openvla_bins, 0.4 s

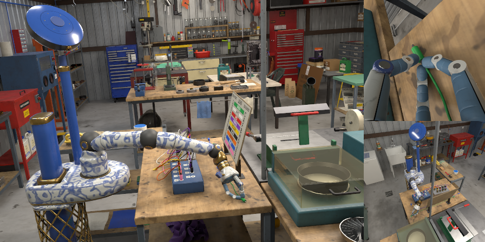R 267 346 1546, 41 79 -45, -28 58 76, 7, tips 0 -18 147, 7 0 142, -8 0 142. Base. Camera 1685, -7 -96 -27

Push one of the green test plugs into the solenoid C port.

128 126 128 128 128 128 4 128 128 128 149 140 141 107 138 140 128 128 128
